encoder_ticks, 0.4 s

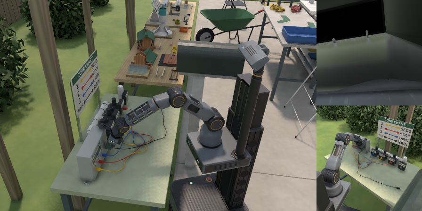R joints 0 45 76 -18 35 36, 694 -32 893, 43 -18 -89, -39 -92 0, 13. Torso joints 439. Base. Camera 752 1291 2061, -21 -80 -56, -97 25 2
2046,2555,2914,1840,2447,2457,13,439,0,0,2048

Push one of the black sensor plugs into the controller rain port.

2046,2553,2916,1839,2446,2459,28,439,0,0,2048
